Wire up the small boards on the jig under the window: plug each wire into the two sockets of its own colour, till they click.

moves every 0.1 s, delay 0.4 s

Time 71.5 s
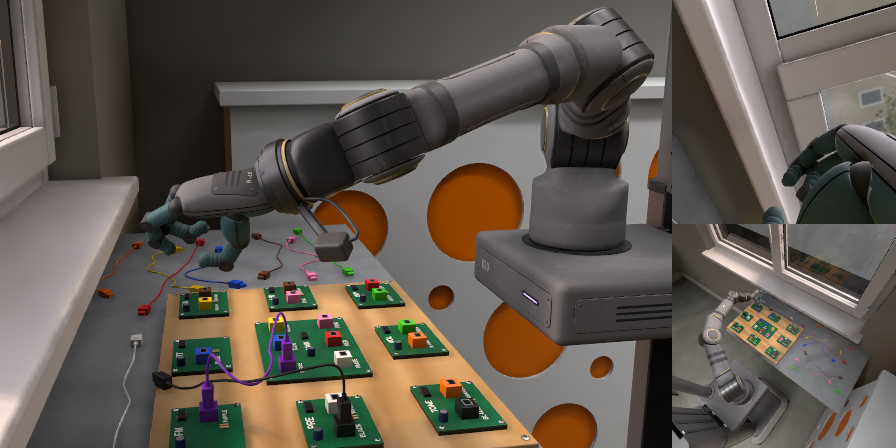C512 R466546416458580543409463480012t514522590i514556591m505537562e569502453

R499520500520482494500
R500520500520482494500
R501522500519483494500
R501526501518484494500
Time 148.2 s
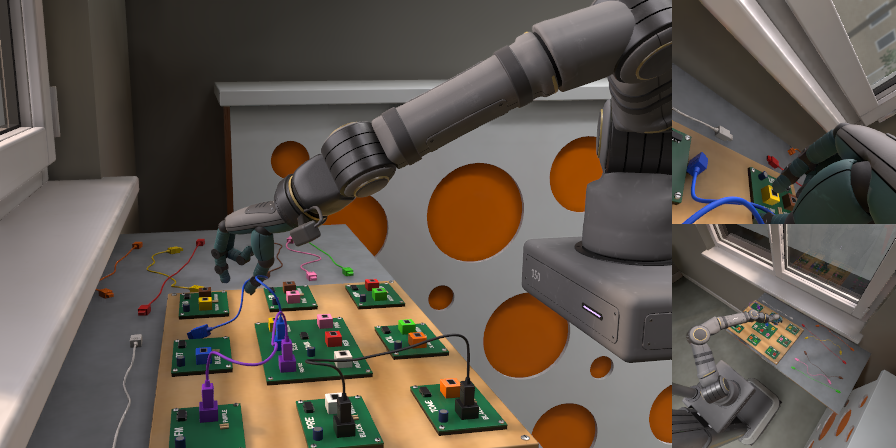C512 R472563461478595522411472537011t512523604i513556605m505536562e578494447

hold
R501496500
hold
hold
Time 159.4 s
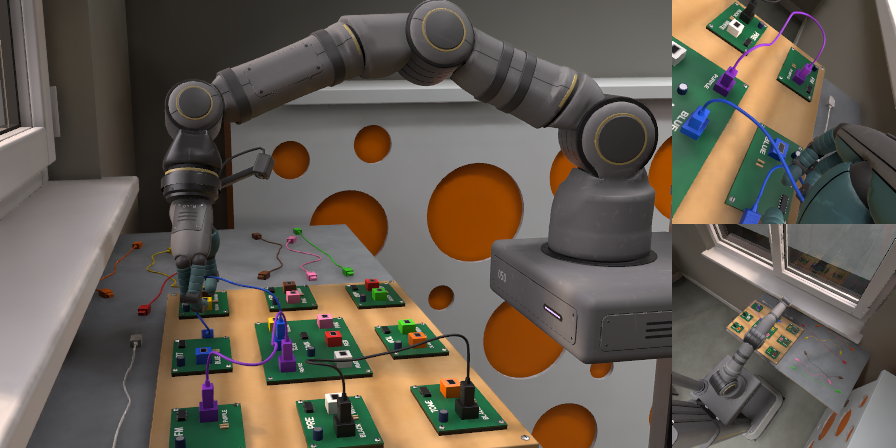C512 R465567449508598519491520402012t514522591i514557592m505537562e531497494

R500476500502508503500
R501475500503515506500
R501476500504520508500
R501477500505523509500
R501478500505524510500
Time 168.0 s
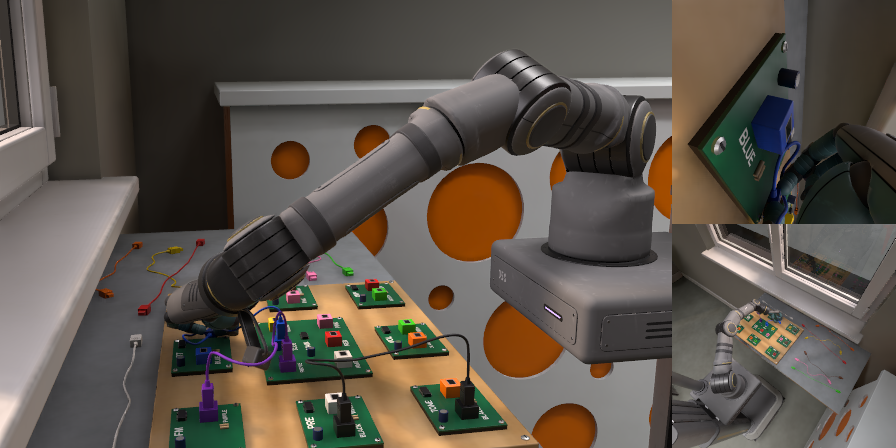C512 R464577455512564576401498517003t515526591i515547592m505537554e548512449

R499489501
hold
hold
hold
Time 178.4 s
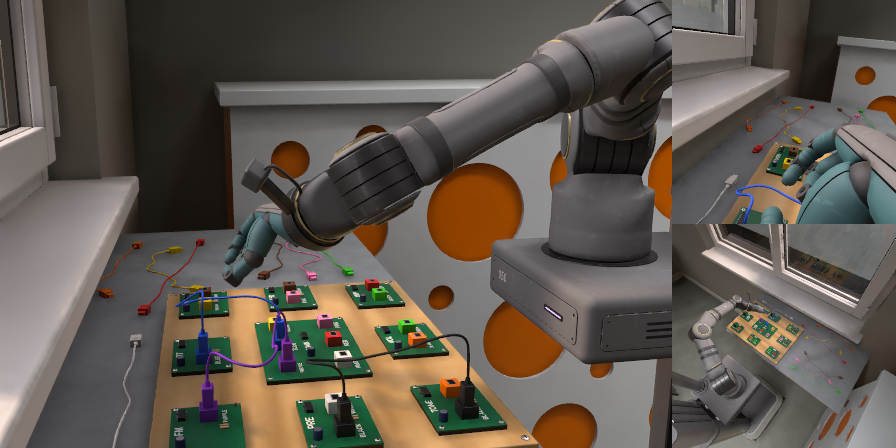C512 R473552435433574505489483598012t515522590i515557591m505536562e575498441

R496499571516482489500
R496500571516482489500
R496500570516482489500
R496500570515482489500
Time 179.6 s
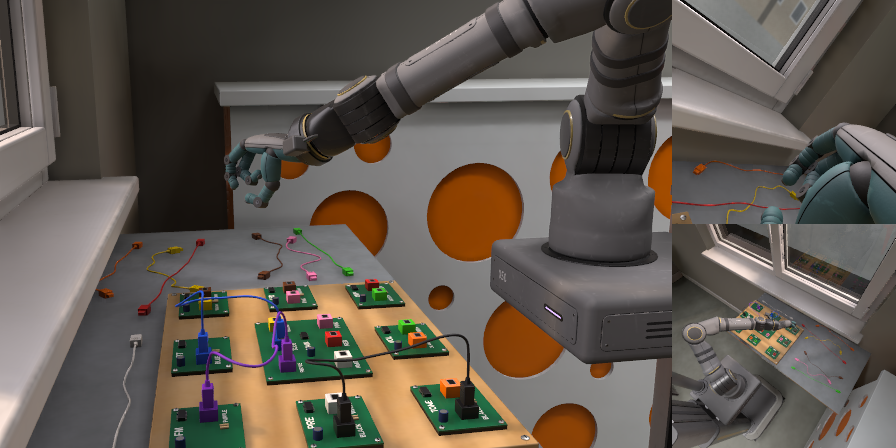C512 R469545493455588513434457561012t515522590i515557591m505536562e577482451

R495499569516482490500e442526523
R496500569516481490500e443518533
R496500569516481489500e445513542
R496500570515481489500e448510549
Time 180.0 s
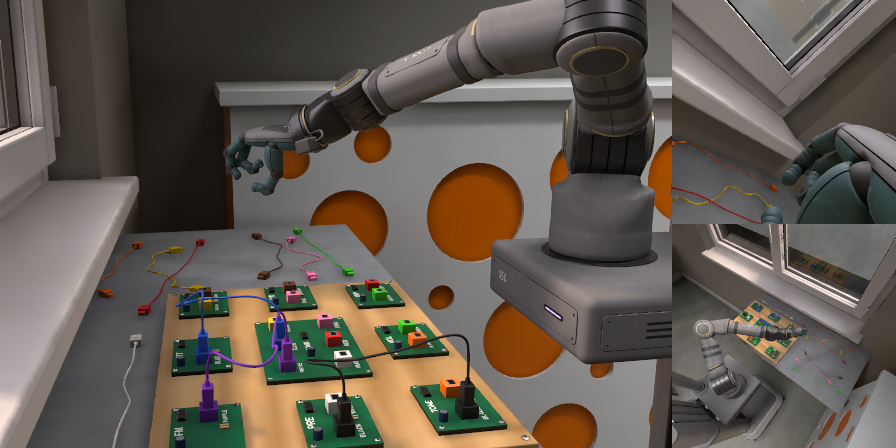C512 R468545514462590520419457540012t515522590i515557591m505536562e565494446

R496500570515482489500e452511555
R496500570515482490500
R496500570516482490500
R496500570516482490500
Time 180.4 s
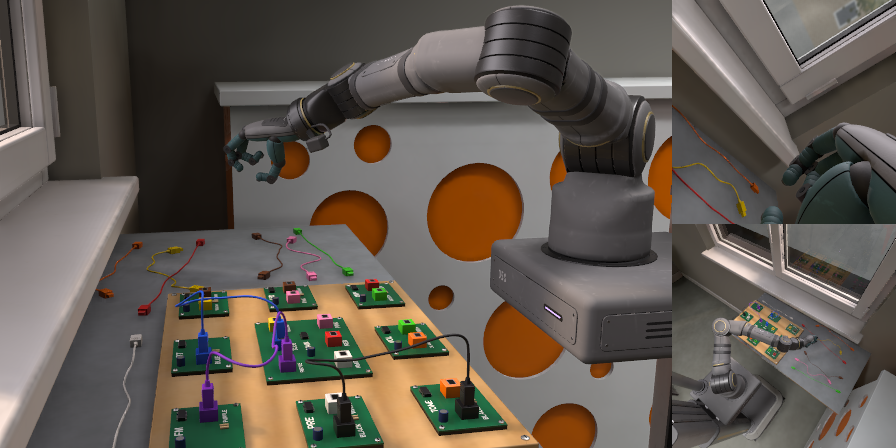C512 R467545535467590529409462517012t515522590i515557591m505536562e547501454

R496500570516482490500e474511568
R497502569516482489500e480513569
R497508567515482489500e485517569
R498517562515482489500e491519565
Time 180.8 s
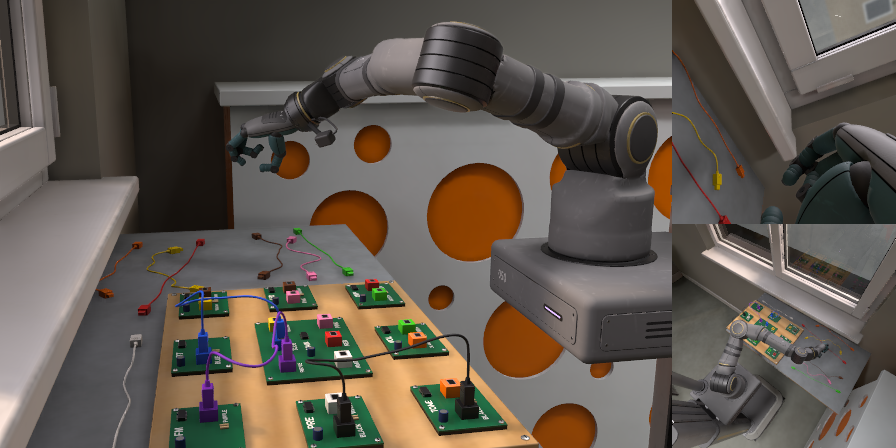C512 R465545556471588537404472494012t515522590i515557591m505536562e534504471

R498535546514483490500e494525548
R499552528513485492500e495530530
R500562513510488494500e496532514
R500564505507492496500e496532508
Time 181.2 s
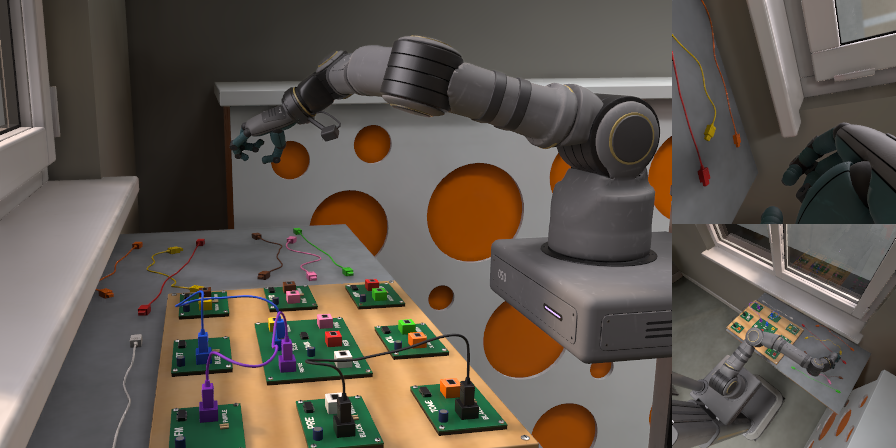C512 R464545577473584546405485472012t515522590i515557591m505536562e527507491

R500556502
R500546500
R501533499
R501524499
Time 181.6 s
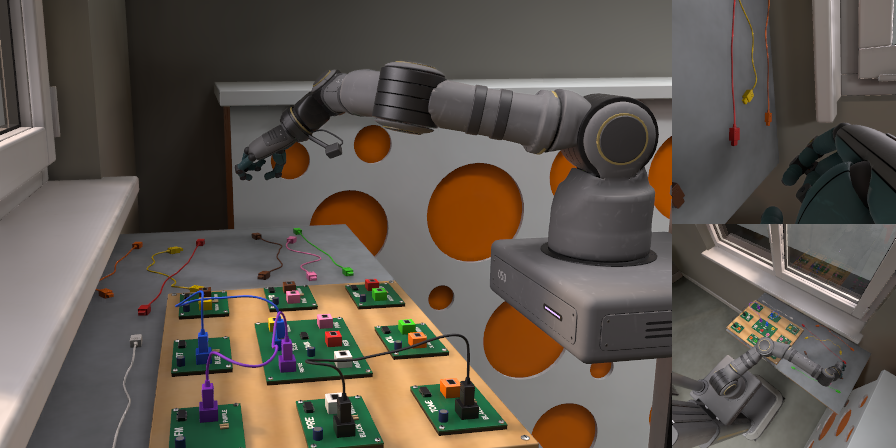C512 R464558589473580553411499455012t515522590i515557591m505536562e525515504

hold
R500508500
hold
hold
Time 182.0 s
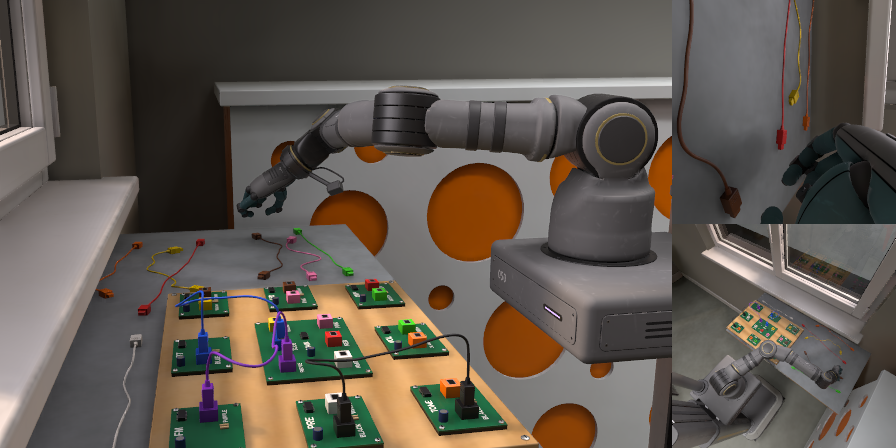C512 R464573589472579555412503452012t515522590i515557591m505536562e524522505

hold
R500499500
hold
hold
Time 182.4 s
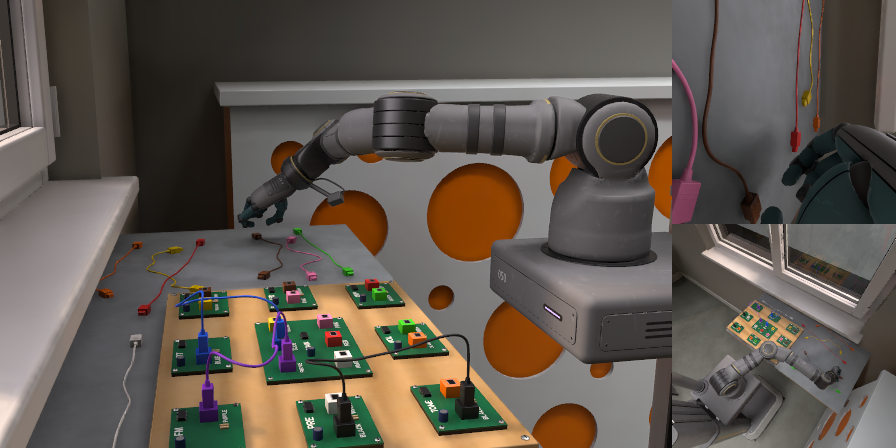C512 R464577589472579555412503452012t515522590i515557591m505536562e524524506

hold
R500499499
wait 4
R499505504500500501500
R497510507500500502500
R496514509
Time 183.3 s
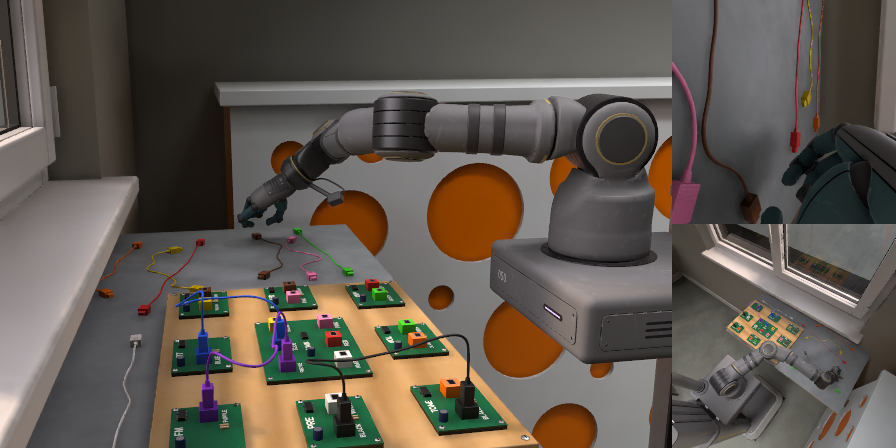C512 R464577589472579555412503452012t515522590i515557591m505536562e524524505

R496515509499500502500
R497513507
R497511506
R497509505
R498508504
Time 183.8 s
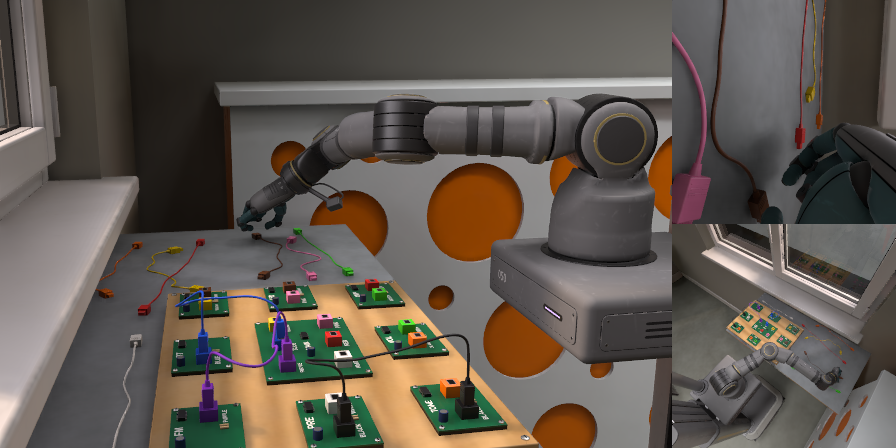C512 R463579591471579555412501452012t515522590i515557591m505536562e524525507

R499506503
hold
hold
hold
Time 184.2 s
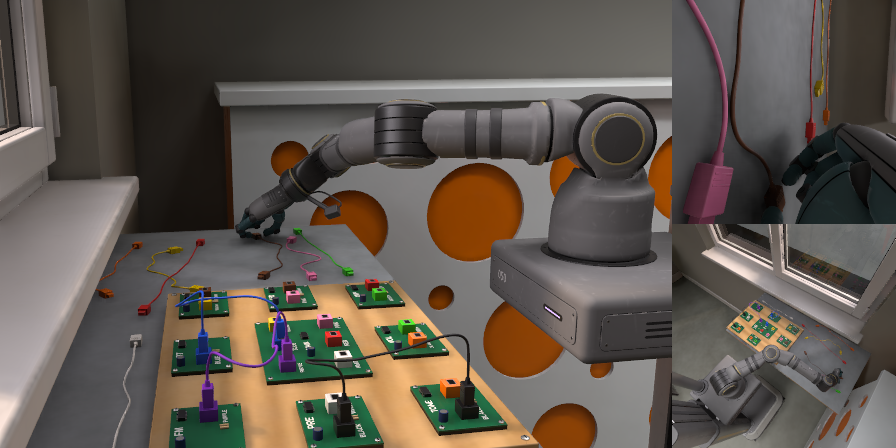C512 R462583593471579554412500452012t515522590i515557591m505536562e525527510

Rt500502501i500498501
Rt500504501i500496501
Ri500495500
Rt501503500i501495500
Rt501502500i501495500
Rt501502500i501495500
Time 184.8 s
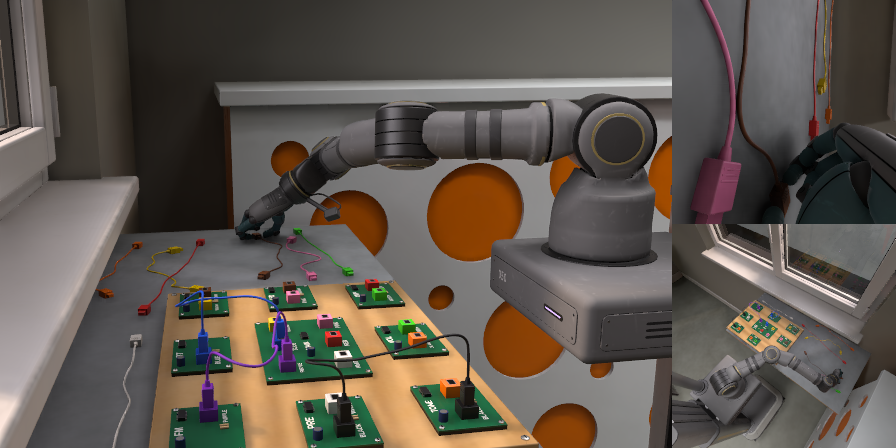C512 R462584593470579554412500452012t514522590i515557591m505536562e525528511

Rt500502500i500495500
Rt500502500i500495500
R500502501t500500499i500499499
Rt501504497i501496497m500500498
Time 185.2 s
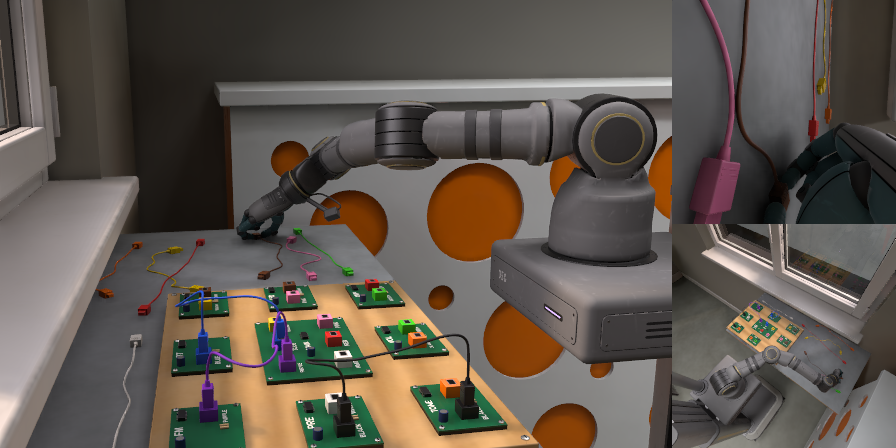C512 R462584593470579554412500452006t514526590i515552591m505536562e525528511

Rt501507496i501493496m500500497
hold
Rt501508497i501491497m500500497
hold
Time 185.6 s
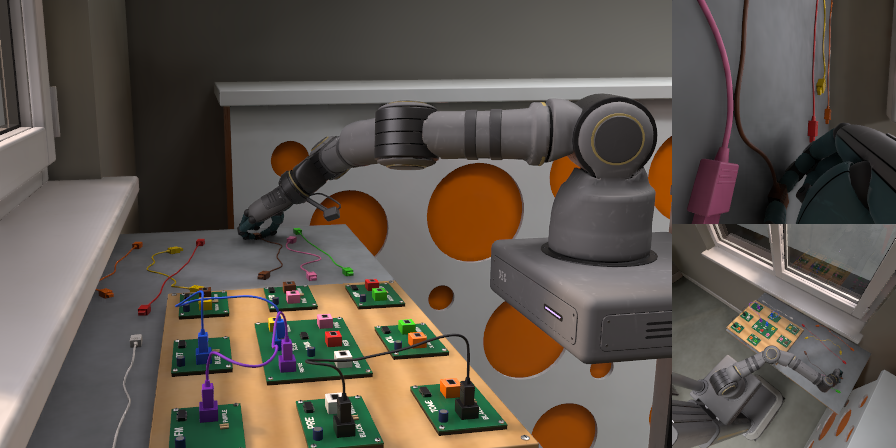C512 R462583593470579554412500452004t514527591i515550592m505536562e525528511

Rm500500497
Ri502491496
hold
Rm500500498
R501501500
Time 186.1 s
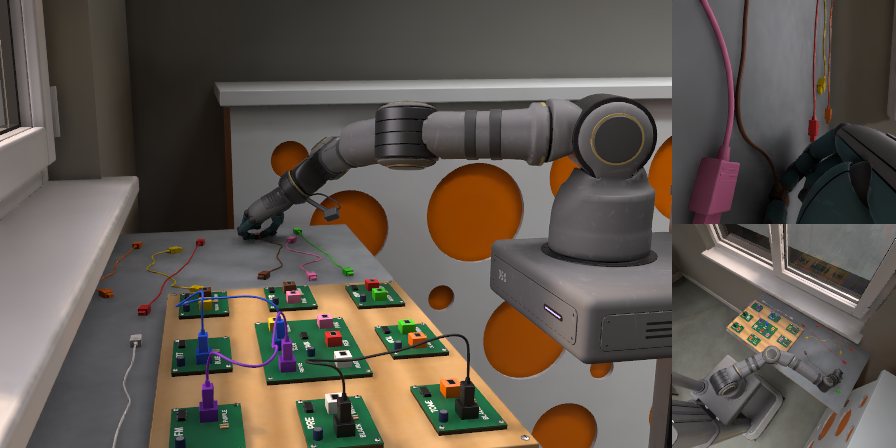C512 R462584593470579554412500452003t514527590i515549591m506536558e525528512

R501498500
R501493500m500501498
R501486500
R500480500t501507497i500493496
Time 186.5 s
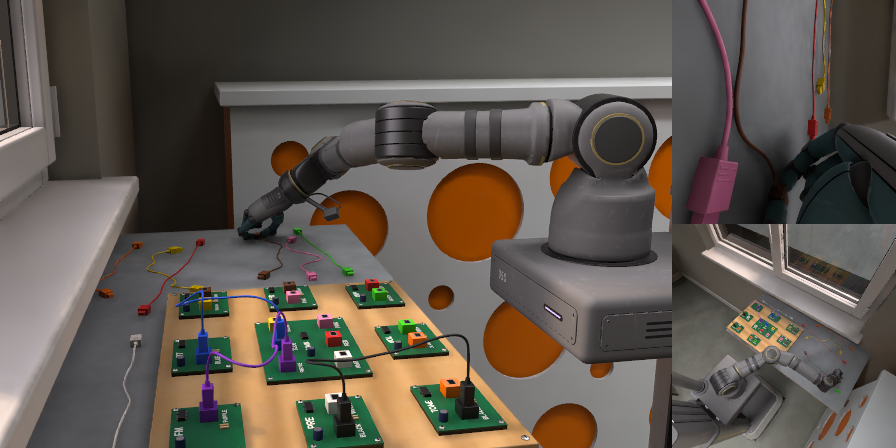C512 R461583593470579554412500452003t514528590i516549591m506537555e525528512

R500478500t501504498i500496497
R500480500t501503499i500497498e500494496
R500486500
hold
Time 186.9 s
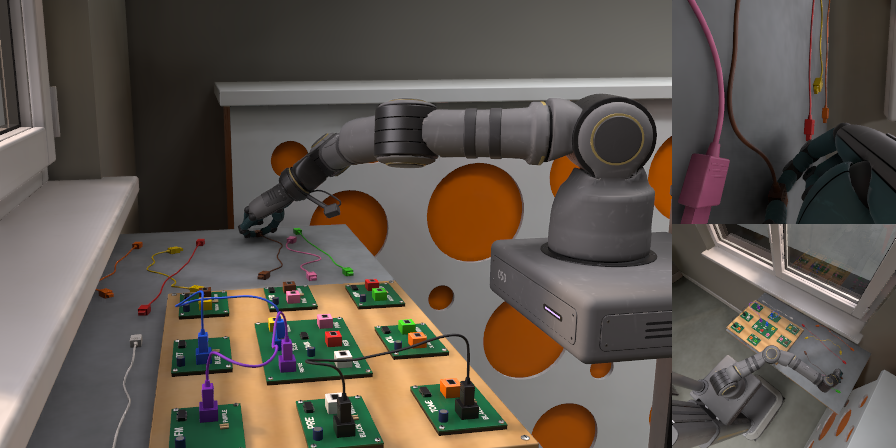C512 R462581593471579554412500452003t514527590i516549592m506537553e525527511

hold
hold
hold
hold
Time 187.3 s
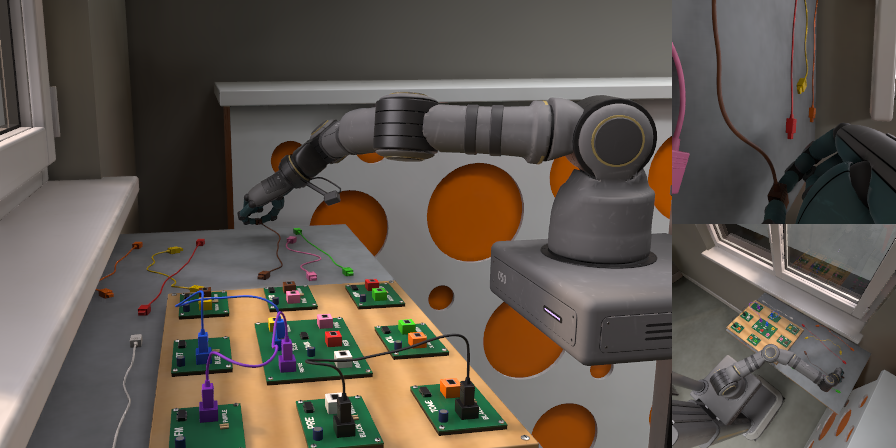C512 R462576593471579554412500452003t515527590i515549591m506538553e525524511

hold
R500501500
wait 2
R500492500
R500481499500501500500
R499464499497503502500
R499451500494506503500
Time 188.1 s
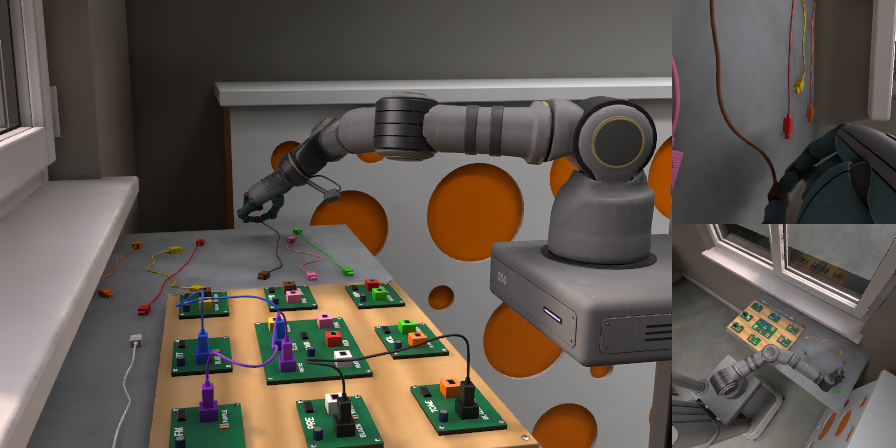C512 R462576593471579554412500452003t515527590i515549591m506538553e525524511

R500443500489510506500
R500442499485513507500e504471498
R500448490482515509500e503473490
R499456480481516509500
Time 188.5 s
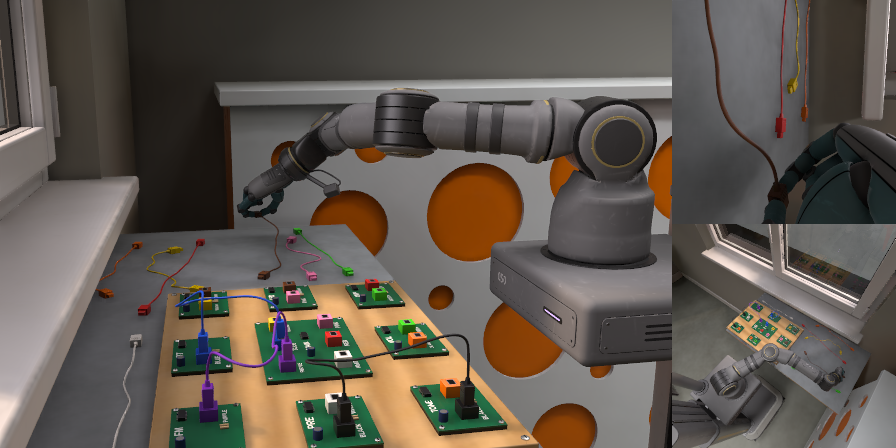C512 R462572593471579554412500453003t515527590i515549591m506538553e525522510

R498471467481517510500
R498483458481517510500
R497492452481517510500
R497497449481517509500e507484451
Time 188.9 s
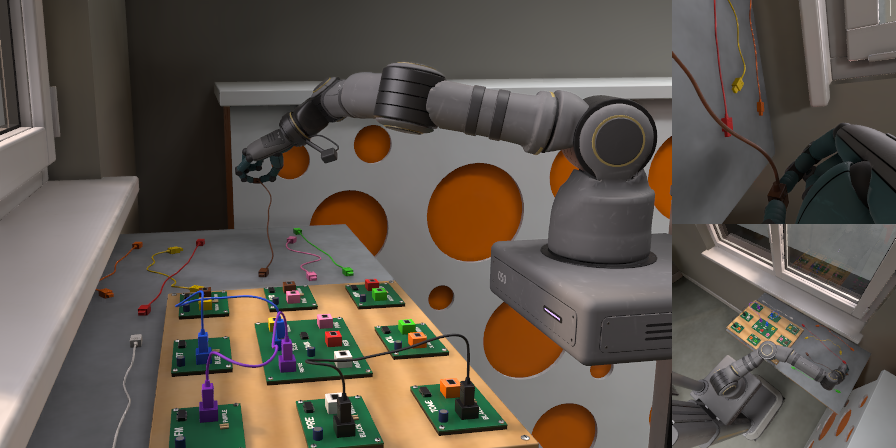C512 R462555593471584547407488464003t515527590i515549591m506538553e526514509

R497499448481517509500e509487451
R498500448481517509500e512487452
R498500448481517509500e516486453
R498500448480517509500e519485455
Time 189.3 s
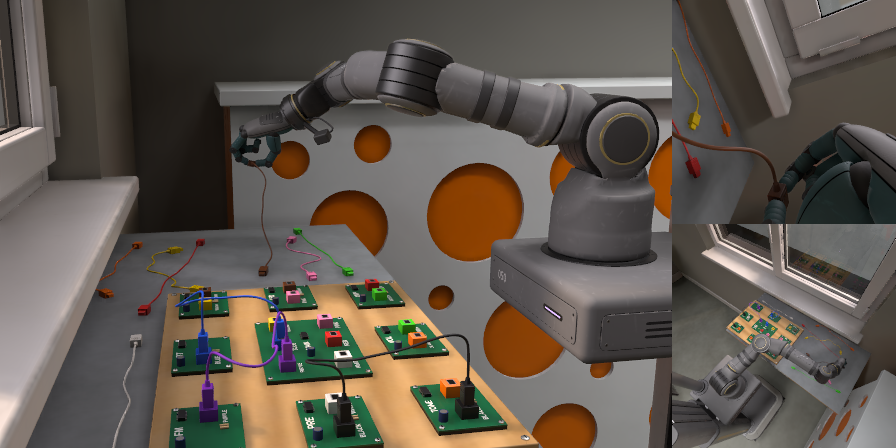C512 R461548581469589535405473484003t515527590i515549591m506538553e526507499

R498500448480517509500
R498500448480517509500
R498501449481517509500
R498501449481517509500e528486463
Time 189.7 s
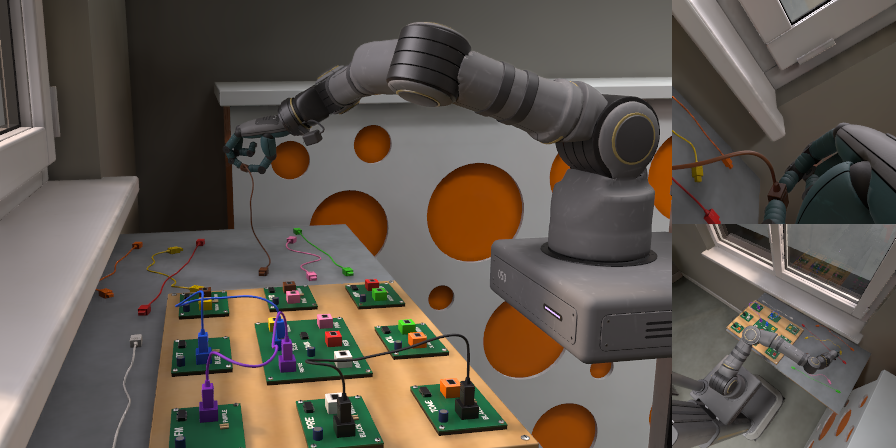C512 R460548566466591523407463508003t515527590i515549591m506538553e530503484

R498501449481517509500
R498501448481517509500
R499500448481517510500
R499501448481517510500e533488474
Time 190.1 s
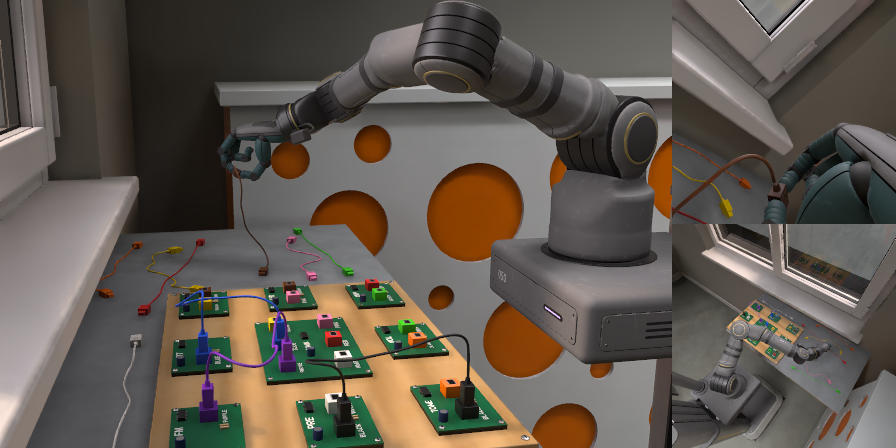C512 R459548549460591511415458532003t515527590i515549591m506538553e536498472

R499501448481517510500e533489477
R498501448481517509500e532491479
R498501448481517509500
R498501448481517509500
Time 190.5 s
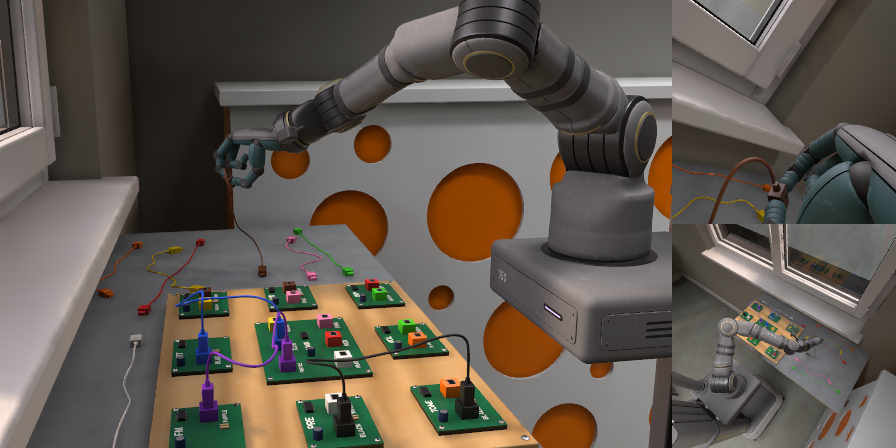C512 R458548534452588501426459554003t515527590i515549591m506538553e546493462

R498501448481517509500
R498501448481517509500
R498501447480517509500
R499503448480517510500
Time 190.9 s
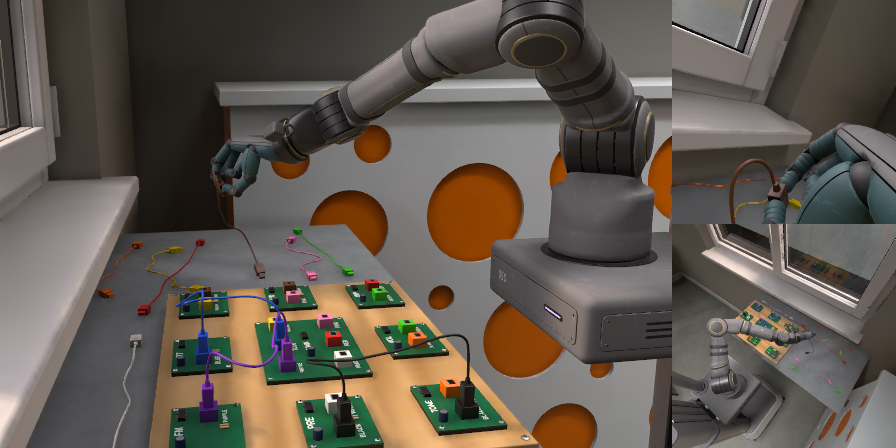C512 R458548518443582494442465574003t515527590i515549591m506538553e555490455

R500511453481517510500
R500521461482516509500
R500537474485514508500
R500550486488510506500
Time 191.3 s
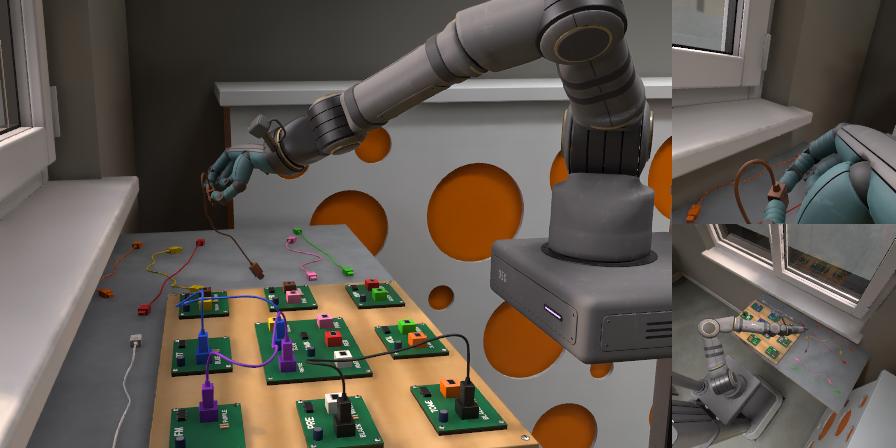C512 R457548502433574489459476588003t515527590i515549591m506538553e563489451

R500552496492506504500
R501547501
R501536501
R501526501
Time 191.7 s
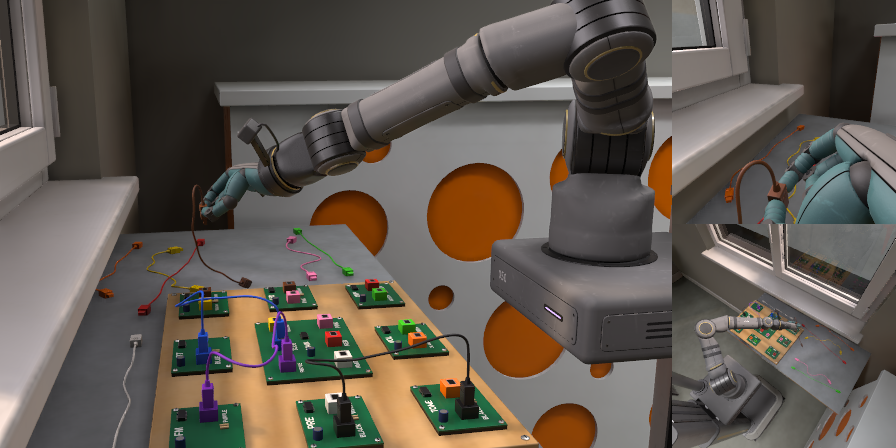C512 R457552489425565488477491597003t515527590i515549591m506538553e567495445

R500516501
hold
hold
hold
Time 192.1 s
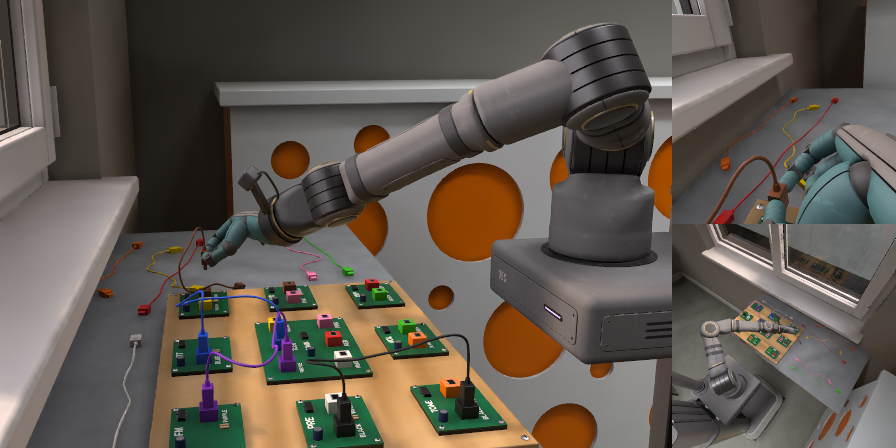C512 R457567487422561488482497598003t515527590i515549591m506538553e565507441

hold
R499500500501500500500
R499501500502499500500
R498502500504498500500t499503499i501496498
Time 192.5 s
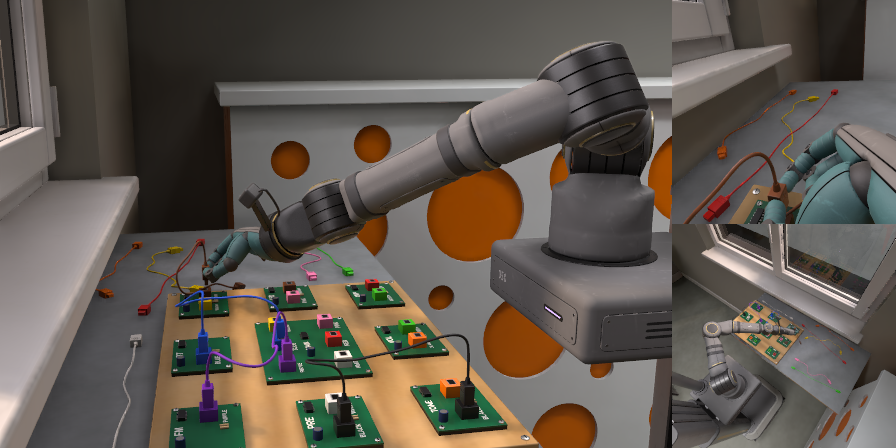C512 R457571487422561488482497598003t515527590i515549591m506538553e564510440

R498502500504498500500
R498502500503498500500
R499502500
R499503500
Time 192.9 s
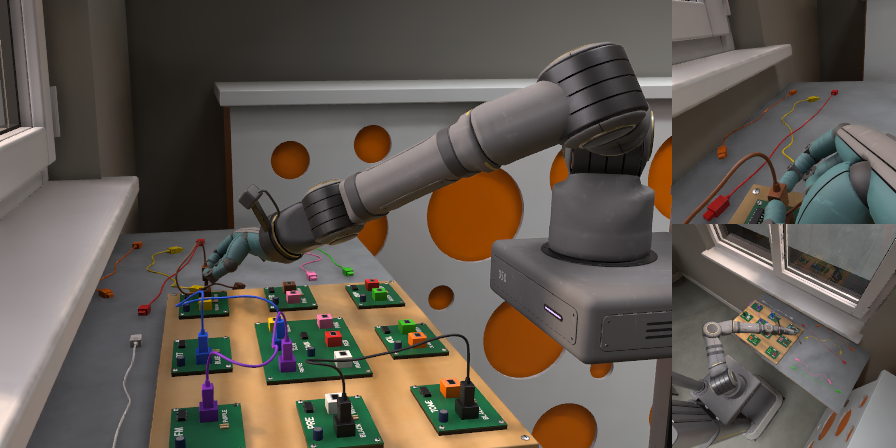C512 R457571487422561488482497598003t515527590i515549591m506538553e564511440

R500503501
hold
R499502501
R499502500t501505498i501495497
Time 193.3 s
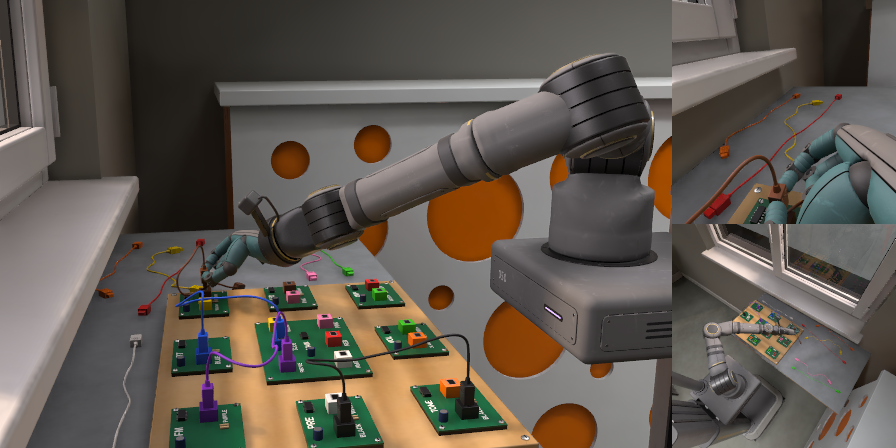C512 R456572487422562488480493598003t514527590i516549591m506538553e564513439

Rt501506498i501494497
Ri501493497
Rt501508497i501492496
hold
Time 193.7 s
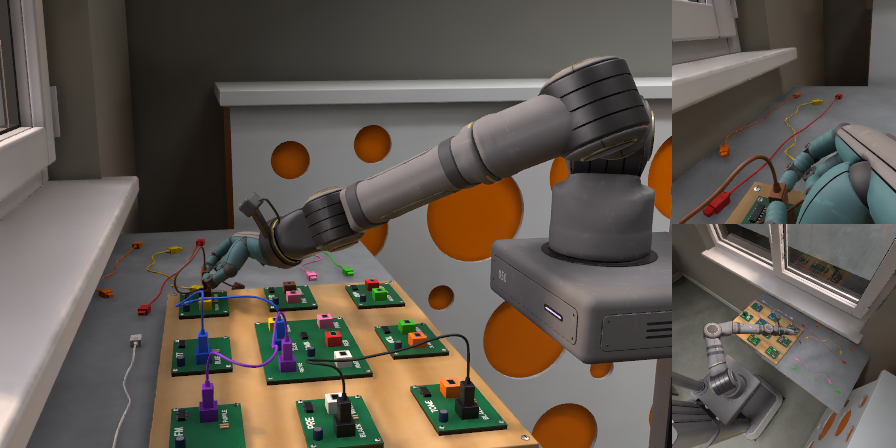C512 R456572487422561488480493598003t514527590i516549591m506538553e564514439

hold
hold
hold
hold
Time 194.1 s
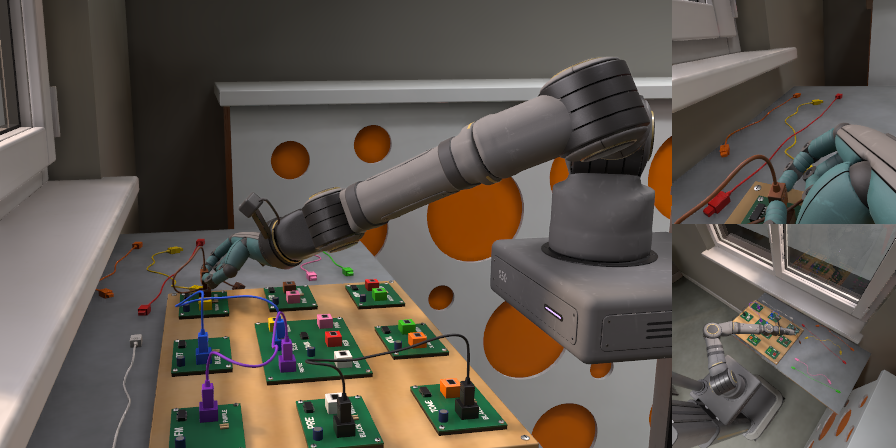C512 R456572487422561488480493598003t514527590i516548591m506538553e564514439

hold
hold
hold
hold
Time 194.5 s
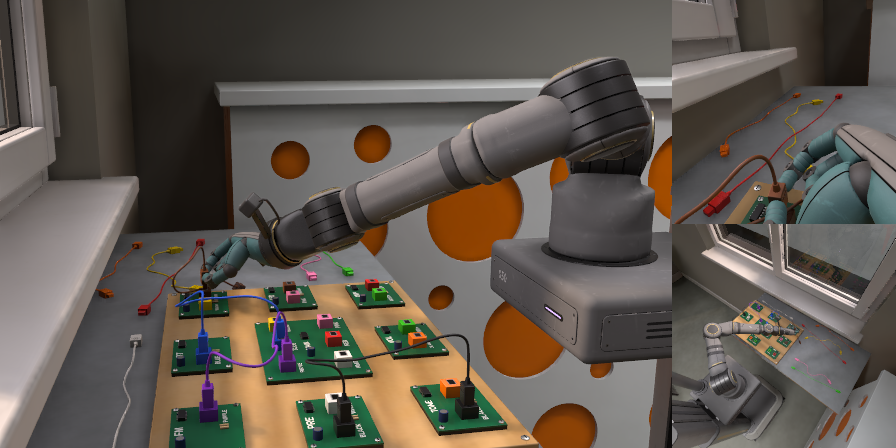C512 R456572487422561488480493598003t514527590i516549591m506538553e564514439

hold
hold
hold
hold
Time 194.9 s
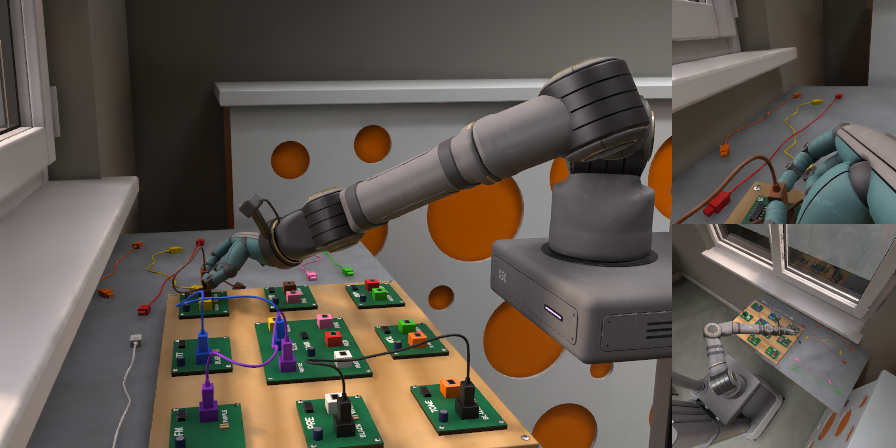C512 R456572487422561488480493598003t514527590i516549591m506538553e564514439

hold
R499499501
R499497501
R499497500
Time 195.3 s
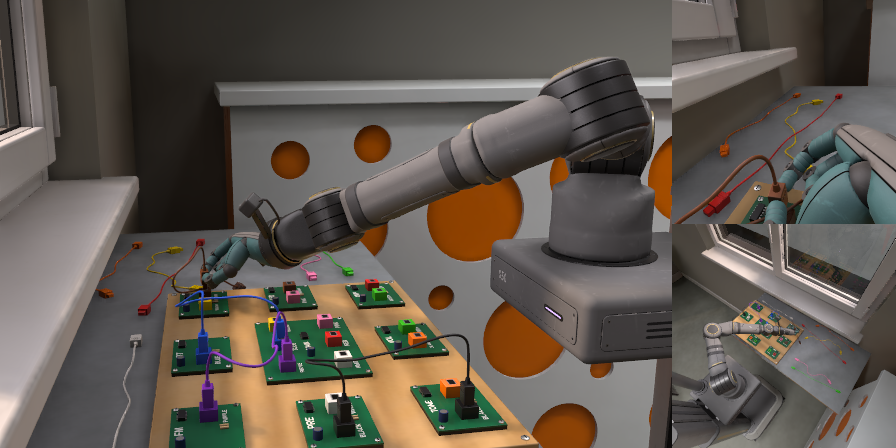C512 R456572487422561488480493598003t514527590i516549591m506538553e564514439

Rt502507497i501493496
R500500500t501504499i500496498
R500501500t501503499
R500502500
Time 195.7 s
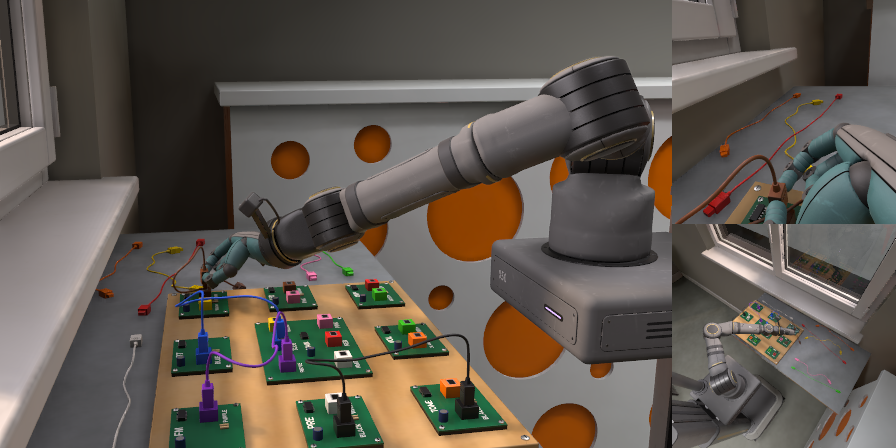C512 R456572487422562488480493598003t514527590i516548591m506538553e564513439

R500503500
hold
hold
Rt500504498
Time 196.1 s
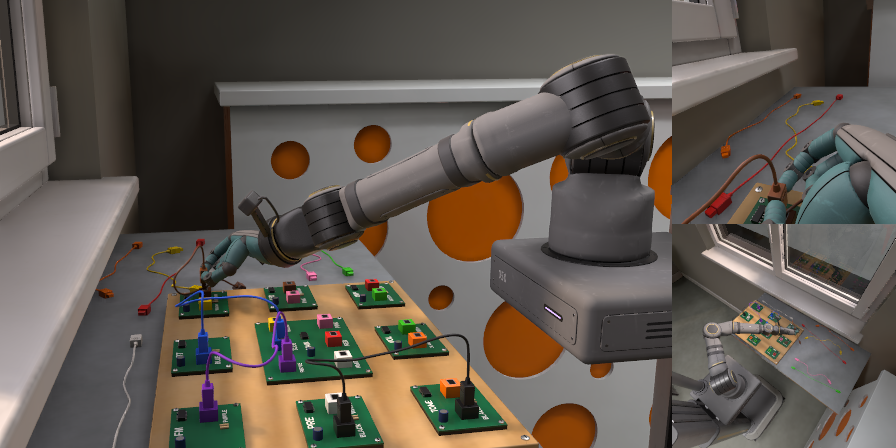C512 R456572487422562488480493598003t515527590i516548591m506538553e564513439

Rt500505498i501495498
Rt500506498i501494497
Rt500507497
Rt500508497i501493496
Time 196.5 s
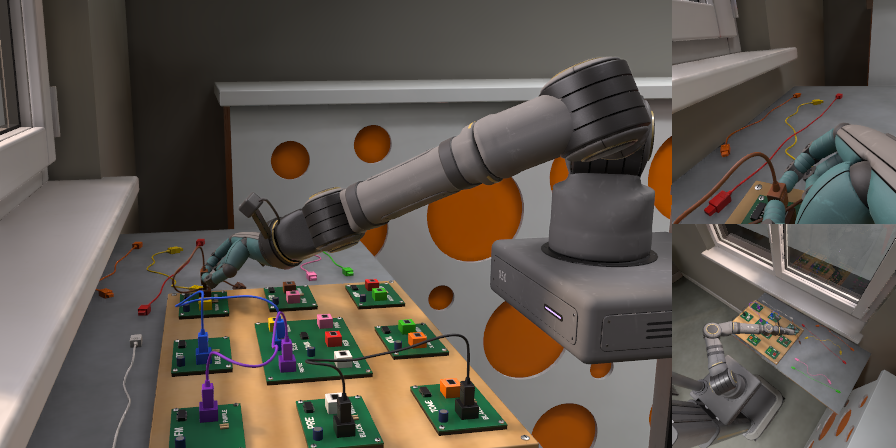C512 R456572487422561488480493598004t515527590i516548591m506538553e564514439

Rt500509496i501492495
Rt501509496
hold
Ri502492496
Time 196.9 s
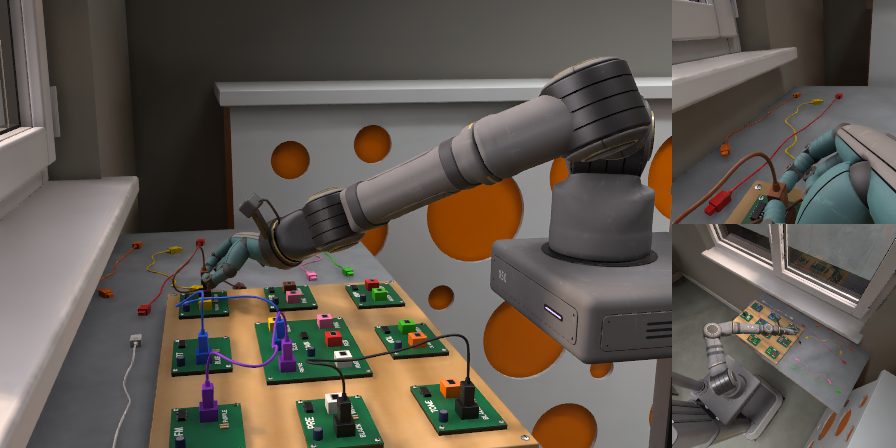C512 R456572487422561488480493598003t515527590i516548591m506538553e564514439

hold
hold
hold
hold
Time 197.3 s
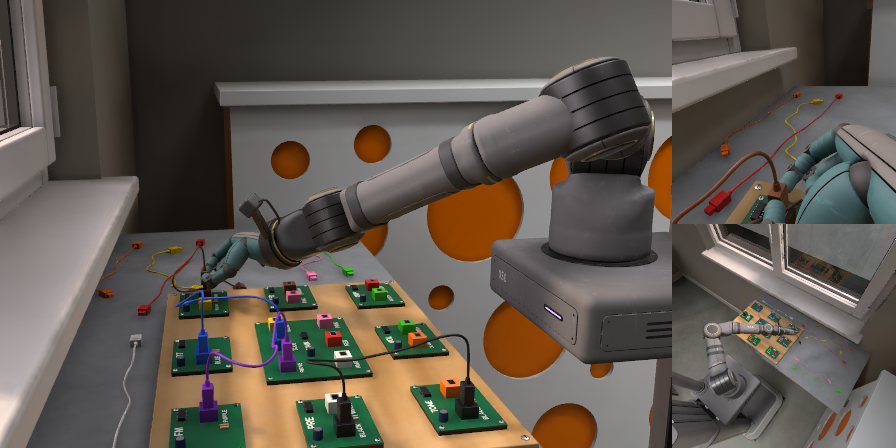C512 R456572487422561488480493598003t515527590i515548591m506538553e564514439

hold
R502500500
R504499499
R508499497
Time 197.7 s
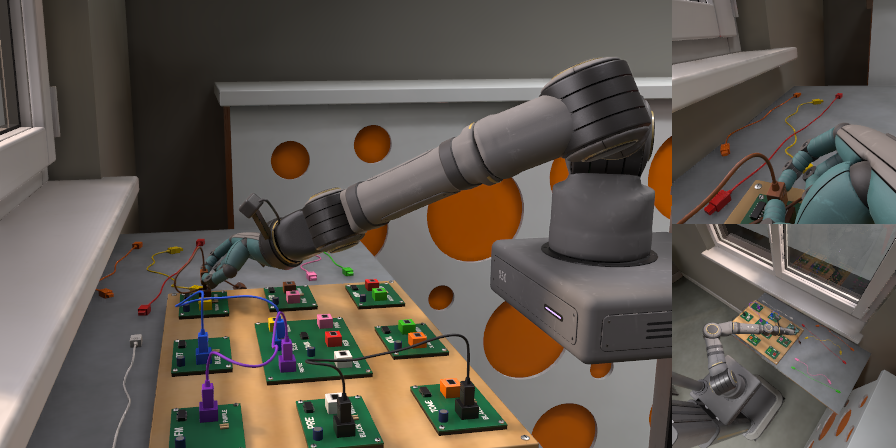C512 R456572487422561488480493598003t515527590i517548591m506538553e564514439

R510498496t500507497i500493496
R510497496t500504499i499495498
R508496497t500503499i499496498
R502496501
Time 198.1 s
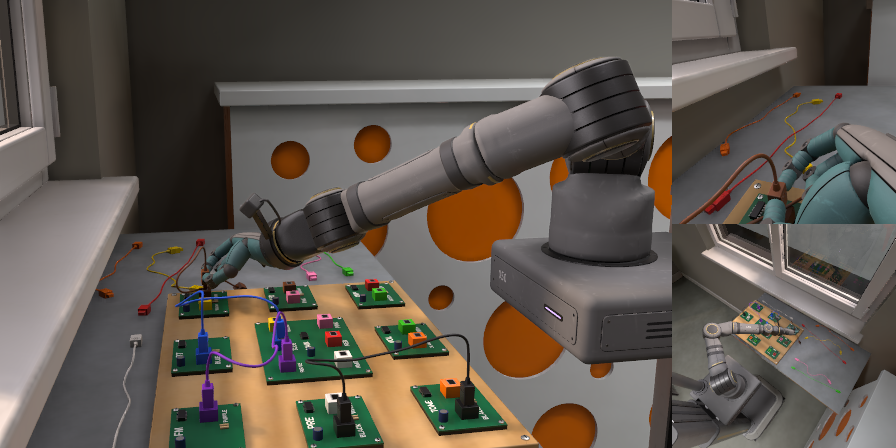C512 R457572487422562488480493598003t515527590i517549591m506538553e565514439

R496496505
R490497507i501496498
R488499508
R490500506
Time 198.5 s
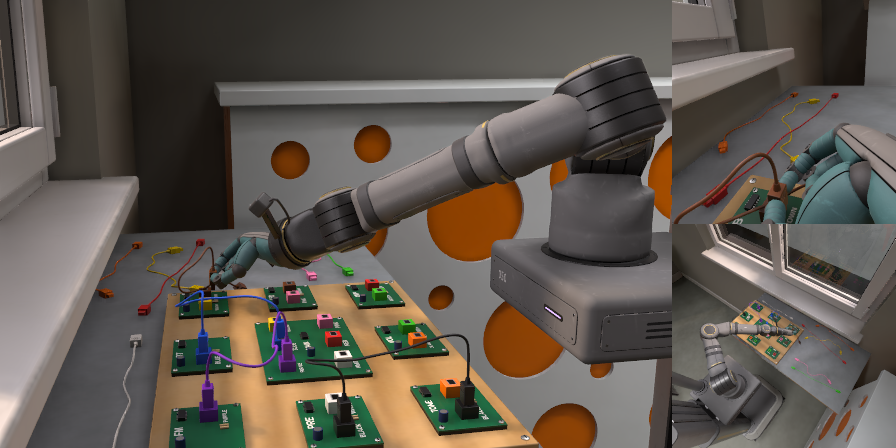C512 R460572485422561488480493598003t515527590i515549592m506538553e568513438

hold
hold
hold
hold
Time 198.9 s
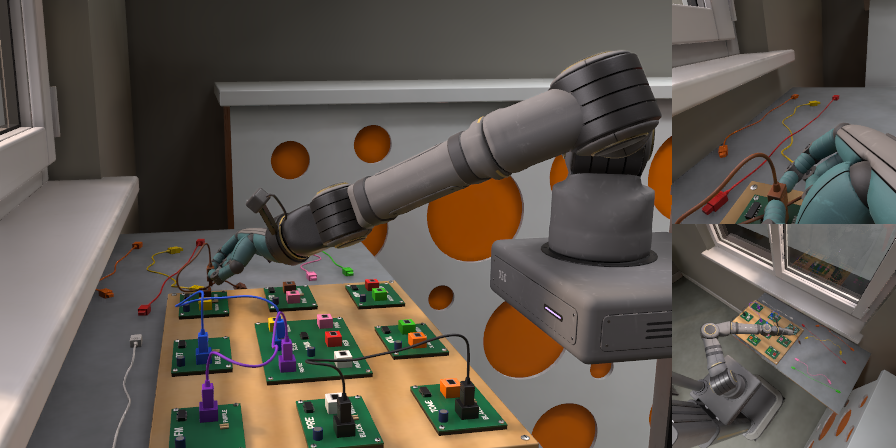C512 R458571486422561488480493598003t515527590i515549592m506538553e566512439

hold
R504493502
R509487503
R520483505499501500500
R530484507499501499500
